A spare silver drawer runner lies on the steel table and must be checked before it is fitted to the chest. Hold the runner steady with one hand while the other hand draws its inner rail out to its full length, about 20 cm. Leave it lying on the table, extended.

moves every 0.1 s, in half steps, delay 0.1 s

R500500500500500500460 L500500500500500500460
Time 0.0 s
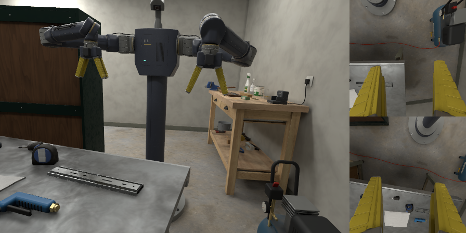C513 R395511501500600500599500485110e320459543 L533518434500600500599500484110e588474500

R502502490497494503460 L493502496499502501460
R503506477493486507460 L483504491494504503460
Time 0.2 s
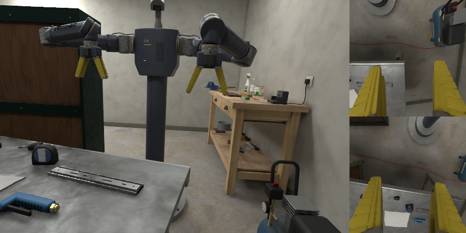C513 R395512500499600499599501486108e321458543 L533519434500600500599500484110e587474500

R509512452490478513460 L465510481490506504500
R514518425486472517460 L445518472486508505460
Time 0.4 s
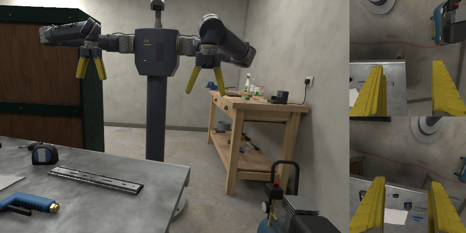C513 R396513496496600496600504493086e323457540 L530519432499600497598501482093e586476499

R518524404484470518460 L428524464484510507460
R520526394483468517460e553470443 L421526459484512507460
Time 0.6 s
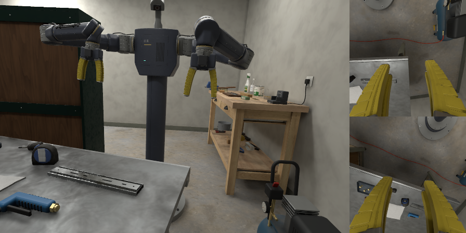C513 R398515486490599490599510504059e328455534 L523522429496600492598502478067e581479497

R520528391481468518460e557450441 L419526456484510507460
R520528389481468518460e563440444 L419526456484510507460
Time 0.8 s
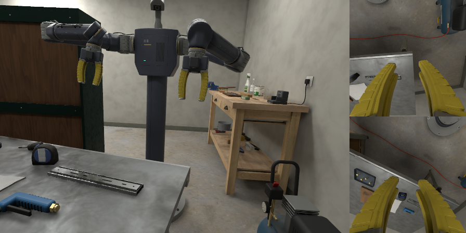C513 R400518475486597483598517514032e334451528 L515524424494599487597503474040e575483495

R521528390481468518468e567442446 L419526459483510505460
R520528391481468518500e570454449 L419528459483510505500
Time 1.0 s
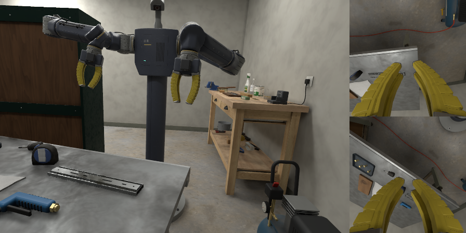C513 R402521464482595475594524524005e341445522 L507527420491598482596503471012e569486493

R520530391481468518500e571466453 L420530458482510507500
R520534391481468515500e569484456 L420532458483510508500
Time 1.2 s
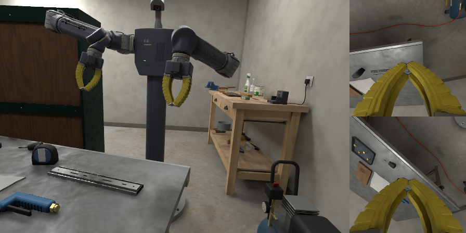C513 R404524453479592468589532533000e349441517 L498530415488597477594504467000e562489492

R521534390481466515500e570494457 L421534459484510507500
R521536393481468518500e568508461 L420534458484510507500
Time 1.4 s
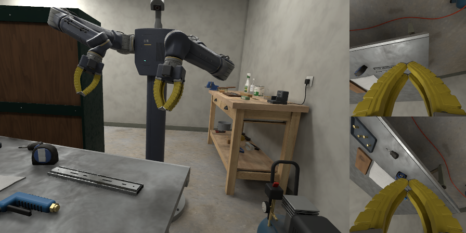C513 R407528442478589460583539541000e356441512 L490533411485595473593504464000e555492491

R521538393481468518500e563526464 L421536459482510507500
R521544396481468518500e560540467 L423538461482510507500
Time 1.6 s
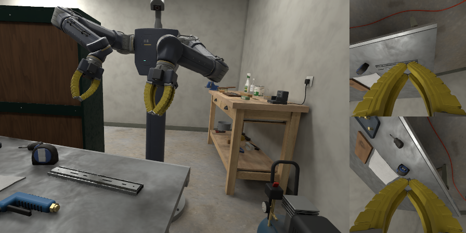C513 R409532431477585452575547547000e363443508 L482537407482593469591504460000e549495490

R520546397481466518500e565536470 L426540461482510507500
R521550398481466515500e565546473 L426544461483510508500
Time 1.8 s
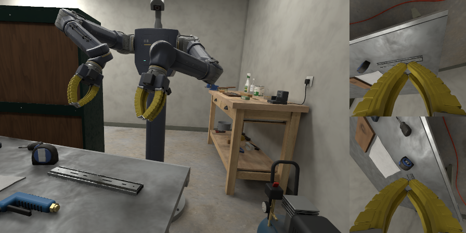C513 R411537420478580445566554552000e370447505 L474541403479591464590504456000e542497490

R521552398481466515500e560562478 L428550464484510507500
R518560404481468518500e564572480 L430554465483510505500
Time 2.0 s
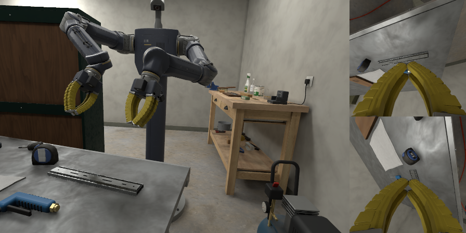C513 R413542409480576438556561556000e377452503 L467546399475589461588504453000e535499490

R518568410481468518500e571578484 L435560465482510507500
R520574414480466517500 L441566468482510507500
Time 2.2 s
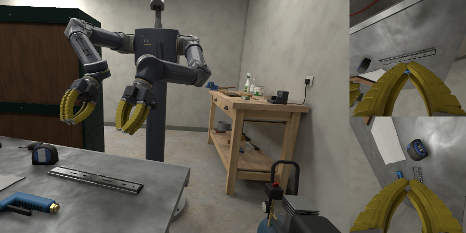C513 R415548400483571431546568558000e385460501 L460552395472586457586503449000e528501490

R514582428480466517500 L452570474482510507500
R511590445481468518500 L462574481483510505500
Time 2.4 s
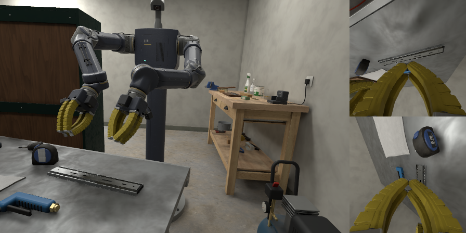C513 R417556392487565425534574558000e391471501 L455559392468582453584502446000e521503491

R509578466483470517500 L480566488484508507500
R506558483486474514500 L489546494486506505500
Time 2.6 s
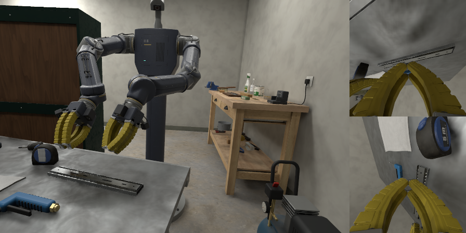C513 R418565388492561421523578558000e397482502 L452566391465579450582501443000e517505493

R499532496489484508500 L500526497490504504500
R500516500494492503500
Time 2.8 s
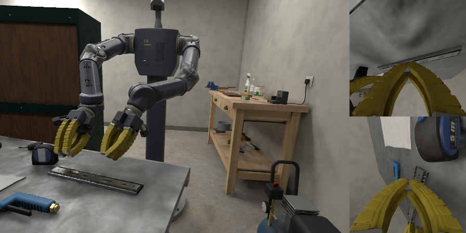C513 R418568387495557418517581556000e397487504 L452569391463577448581500442000e517507494

L501502499
hold
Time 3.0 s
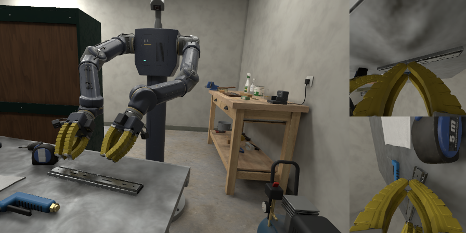C513 R418569387496556418516582555000e397487504 L452570391462577448581500442000e517507494

hold
R500514500
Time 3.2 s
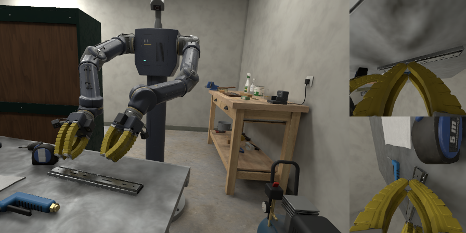C513 R418569387496556418516582555000e397487504 L452570391462577448581500442000e517507494

R501534499501500499500
R501542499
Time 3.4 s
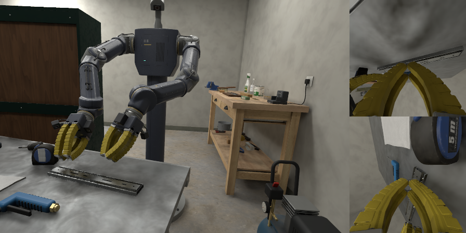C513 R418572387496557418516582556000e399491505 L452570391463577448581500442000e517507494

R500534500
R501518504501502499500
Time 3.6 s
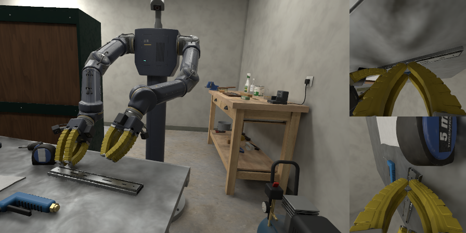C513 R418575387496557418516581556000e403495506 L452570391463577448581500442000e517507494

R503510511506506494500
R508508526510514487500
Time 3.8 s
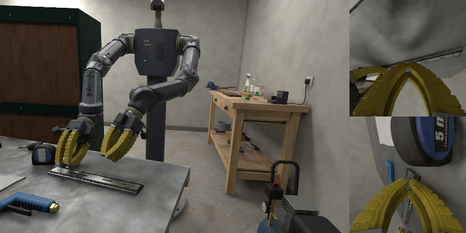C513 R418576388496558419518580557000e403494506 L452570391463577448581500442000e517507494

R515508541513522485500
R522506554513528482500
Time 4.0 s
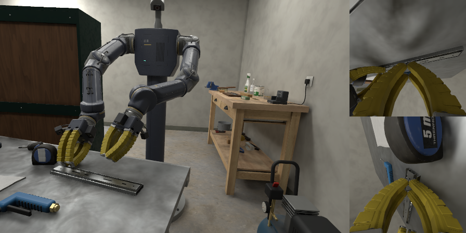C513 R419575391493561421526577558000e400490505 L452570391462577448581500442000e517507494

R529508561513532482500
R532508561513534482500
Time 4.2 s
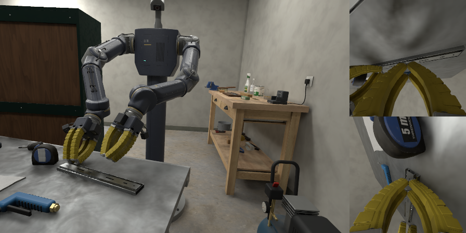C513 R422575397488565425537573557000e397486503 L452570391462577448581500442000e517507494

R532508556512532483500
R528508546507524487500
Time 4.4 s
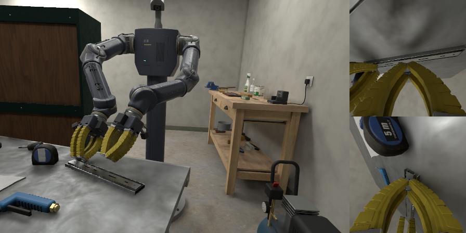C513 R425575402483569429547569555000e397483503 L452570391462577448581500442000e517507494

R519508531506516492500
R512508519503510494500
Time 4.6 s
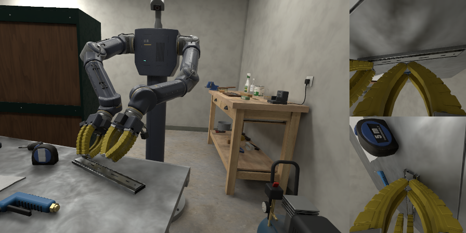C513 R427575406481570431552566553000e398482502 L452570391462577448581500442000e517507494

hold
hold
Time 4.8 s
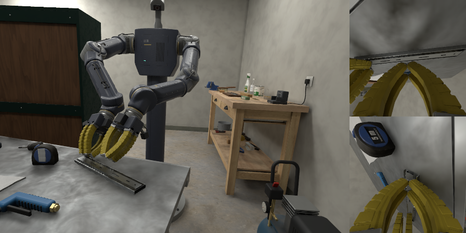C513 R427575407480570432554566552000e398482502 L452570391462577448581500442000e517507494

R501506501 L500502500
R503496500503500494500 L501512501
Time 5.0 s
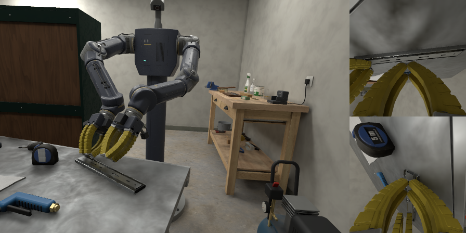C513 R427575407480571432554566552000e398482502 L452570391462577448581500442000e517507494

R504484496504500490500 L501522501
R504482485506500483500 L501528501500498500500
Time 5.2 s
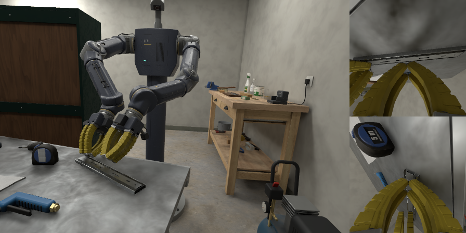C513 R428574406483572433556563554000e397480502 L452572391463577448581500442000e517508495

R503488475507498479500 L501528501
R502500476506498480500 L499530499500498500500
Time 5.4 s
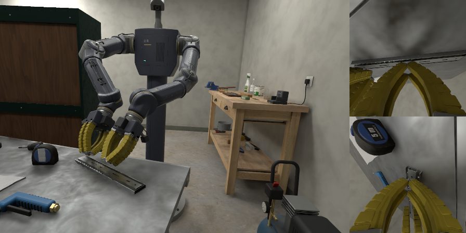C513 R428573404488575435560557555000e396481502 L452575391463577447582500442000e515508495

R503506483503498486500 L499528496
R502506493502500493500 L497518497
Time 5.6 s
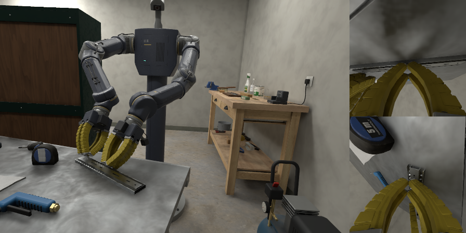C513 R428573402492577436563553557000e396482502 L452576390463576447582500443000e512508495

hold
R500502497
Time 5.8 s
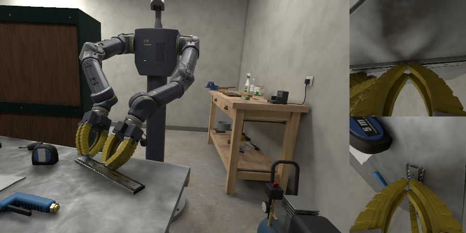C513 R429574402493577436564552557000e396483503 L452577390463576447582500443000e511507495

hold
hold
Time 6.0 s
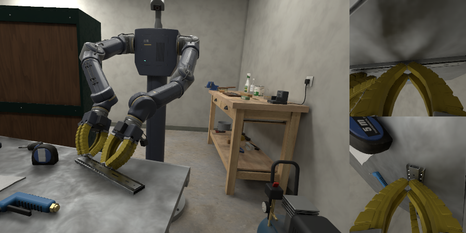C513 R429574402493577436564553557000e396483503 L452577390463577447582500443000e511507495

R500516500500502500500
R499530499
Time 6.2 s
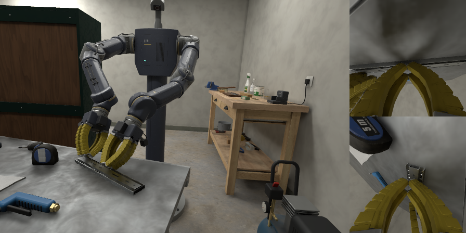C513 R428574402493577436564553556000e397484503 L452577390463577447582500443000e511507495

R494528503500502500500
R484524513
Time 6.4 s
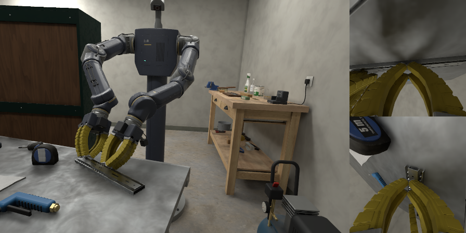C513 R428575401492577436564553556000e397485503 L452577390463576447582500443000e511507495

R463518531
R440516547
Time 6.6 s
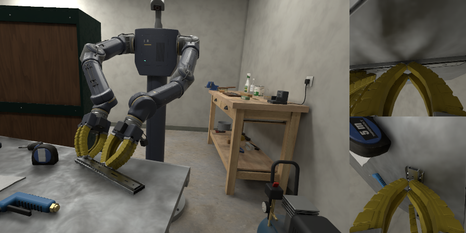C513 R425575404492577436564553556000e393483503 L452577390463576447582500443000e511507495

R421512560e394482520
R410510568e384482529
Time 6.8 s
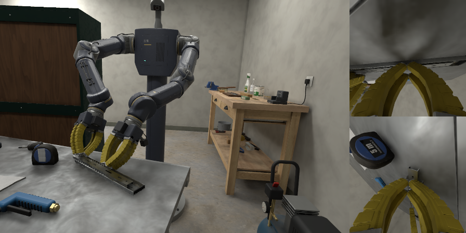C513 R418575409492577436564553556000e382480504 L452577390463576447582500443000e511507495

R403508572e382484537
R404510571
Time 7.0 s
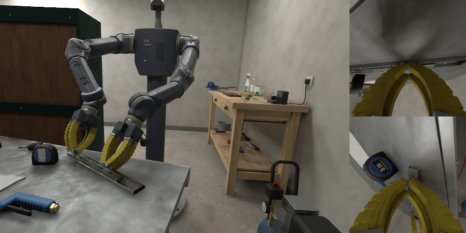C513 R408575416492577436564553556000e370477508 L452577390463576447582500443000e511507495

R409510567
R417510561
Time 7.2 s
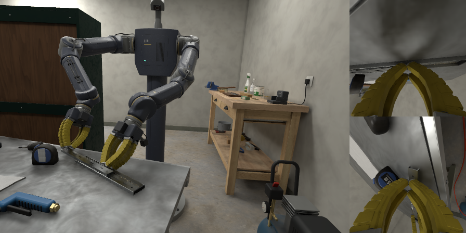C513 R399575423492577436564553555000e360476512 L452577390463576447582500443000e511507495

R433510549
R450510537
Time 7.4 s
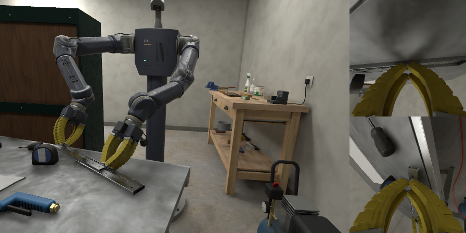C513 R390575429492577436564553556000e353474516 L452577390463576447582500443000e511507495

R464508526
R476508518
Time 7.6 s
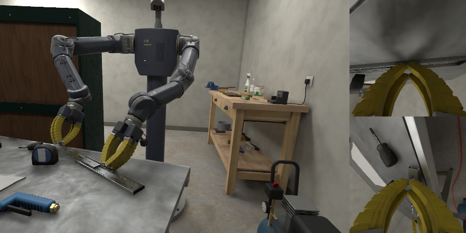C513 R388575431492577436564553556000e349474518 L452577390463576447582500443000e511507495

R486508508
R489510505 L503514500
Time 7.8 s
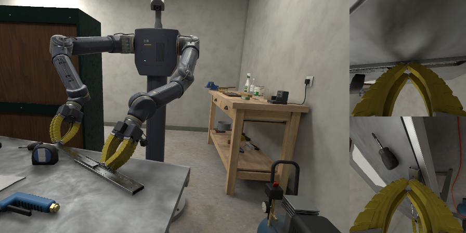C513 R387575432493577436564553556000e348474519 L452577390463576447582500443000e511507495

hold
hold
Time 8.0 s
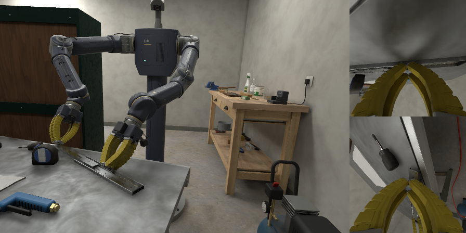C513 R387575432493577436564553556000e348474519 L451577390463576447582500443000e511507495

R493492504501500501520
R494472503501500501540 L503510503500500500514
